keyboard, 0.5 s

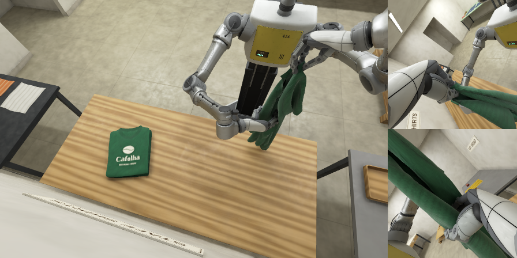R 303 765 479, 61 10 78, 79 0 -62, 38, tips 14 22 134, 25 77 136, 6 75 135, -11 76 131. L 297 457 437, -27 96 -9, 71 14 -69, 0, tips 18 -44 134, 27 -55 136, 6 -54 136, -11 -51 132. Base. Camera 1220, -5 89 46, 100 6 0

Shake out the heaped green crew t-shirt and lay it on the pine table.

R> d5 s3 x17 thumb 1 6 0 index 0 -9 0 middle 0 -8 0 ring 0 -8 0
